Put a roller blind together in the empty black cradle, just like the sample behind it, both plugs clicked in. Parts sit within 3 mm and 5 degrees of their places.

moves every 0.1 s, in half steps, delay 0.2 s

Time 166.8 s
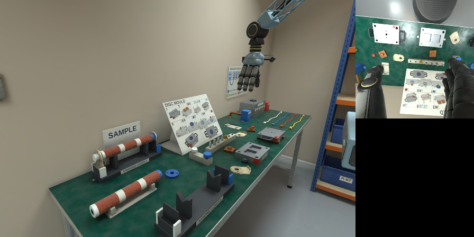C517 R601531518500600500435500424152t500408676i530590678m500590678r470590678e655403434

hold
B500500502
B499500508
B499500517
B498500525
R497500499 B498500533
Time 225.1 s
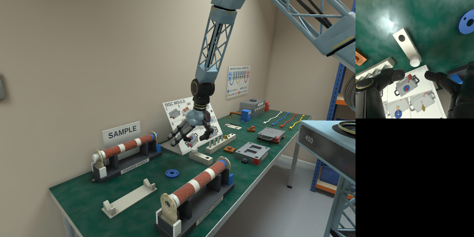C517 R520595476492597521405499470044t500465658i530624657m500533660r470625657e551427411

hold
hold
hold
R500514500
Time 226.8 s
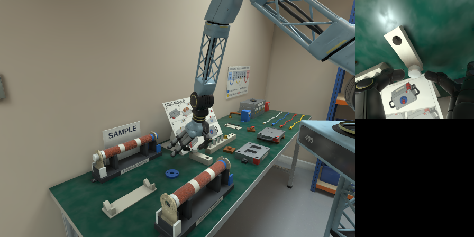C517 R520608476492597523405500469042t500467658i530624657m500532660r470625657e546435419

Rt500503500m500495500
Rt500502500m500495500
Rt500503500m500495500
Rt500503500m500495500
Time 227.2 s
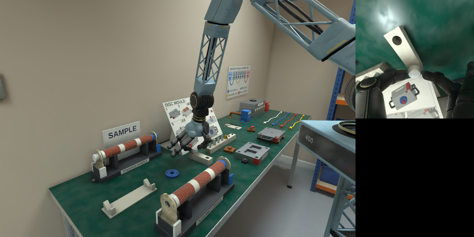C517 R520608476492597523405500469030t500472658i530624657m500526660r470625657e547435419

Rt500500499m500498499
Rt500503497i500496504m500493496r500497503
Rt500506496i500493506m500488494r500493506
Ri500493506m500490495r500493506
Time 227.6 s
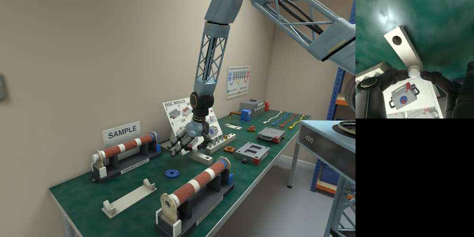C517 R520608476492597523405500469026t500473658i530624658m500522660r470624657e547435419

R500498500t500506498i500492506m500491497r500492506
R500492500i500492506r500492506
R500480500t500507497i500492505m500490496r500492506
R500466500t500508496i500492505m500488495r500492505
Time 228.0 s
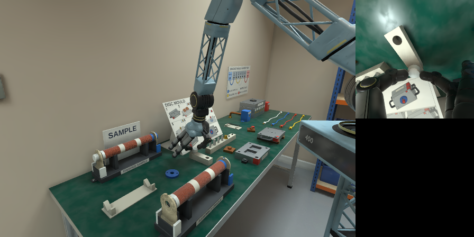C517 R520606476492597523405500469024t500474658i530613667m500521660r470613666e547434418

R499454498t500509496i500493504r500493504
R496448491500498496500i500492505m500487494r500494503e493474437
R493446479500494491500i500492504r500493504e482478418
R483452464500490487500t500509496i500493503m500486494r500492504e477484412
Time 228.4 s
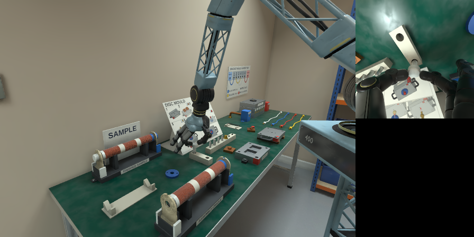C517 R520598476493597523405501468024t500474658i530605672m500521660r470605671e548429411

R484458455501488482500e476488414
R480466447501486478500i500496502r500495502e475494417
R477472440502484475500r500496502e474500420
R475474437501482473500
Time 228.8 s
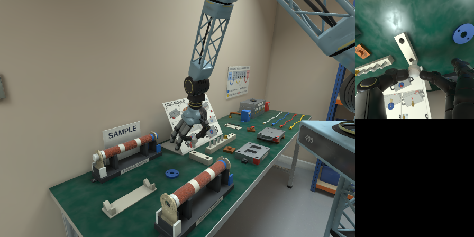C517 R517589466502597523409511459023t500474658i530597675m500521660r470597675e545425393

R475472430502480471500
R472472425501480469500
R470470421501480469500
R471470423501478469500
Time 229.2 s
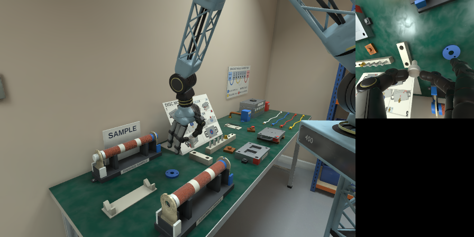C517 R512582451518595525420529447023t500474658i530595676m500521660r470595676e540426375

R471470423500478467500
R472472420500478467500
R472472420500478467500
R472470420501478469500e487522438
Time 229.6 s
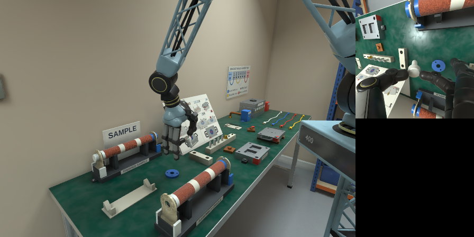C517 R506576434534589530439545435023t500474658i530595676m500521660r470595676e538428360

R470472421501478469500e486524440
R471472419500480467500e485526448
R472472420500480467500e486526451
R472472420501478469500e486526451
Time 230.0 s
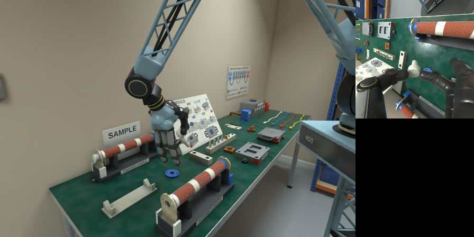C517 R501569417548580537462557427023t500474658i530595676m500521660r470595676e536432347

R472472420501478469500e487528453
R471472419500478467500e486530456
R472478420500478467500e484534457
R472482420501478469500e484536455
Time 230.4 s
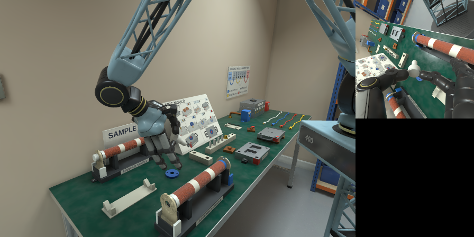C517 R495562400558567546488563423023t500474658i530595676m500521660r470595676e534437337

R474492420501480469500e481544454
R474504420501480469500e476552454
R474526420501478469500e469566452
R474544420501478469500e467578451
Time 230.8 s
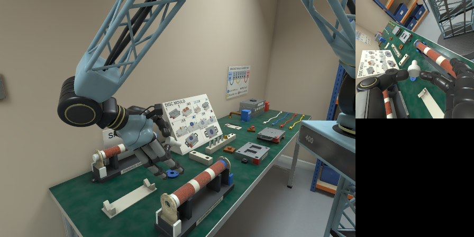C517 R490560383563554556515563424023t500474658i530595676m500521660r470595676e531445328

R475562421501478469500e464590450
R476572423499478470500e464598450
R476576423499480470500
R478576424500480471500
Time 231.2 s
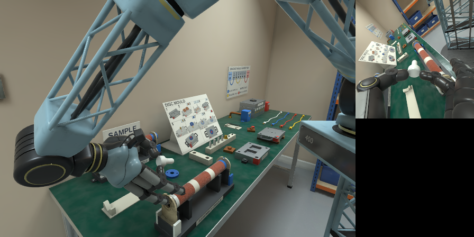C517 R484573364563537568544555429023t500474658i530595676m500521660r470595676e523464317

R482576431501480473500
R487574442501482478500
R497566464501486482500
R506552484500490487500
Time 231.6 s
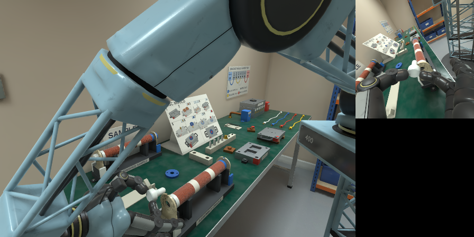C517 R480587351560526576561546436023t500474658i530595676m500521660r470595676e518486309

R512534501499494494500
R512518508
R508508507
hold
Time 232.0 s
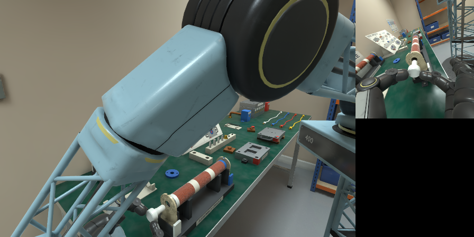C517 R482595350557522579567543439023t500474658i530595676m500521660r470595676e517493307

R501500502
hold
hold
hold
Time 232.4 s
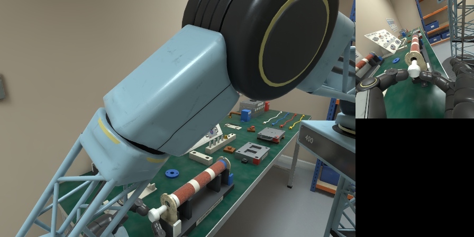C517 R482595350557522579567543439023t500474658i530595676m500521660r470595676e518492307

R503502505503500497500
R506504513504498494500
R509504516
R513500514502500499500
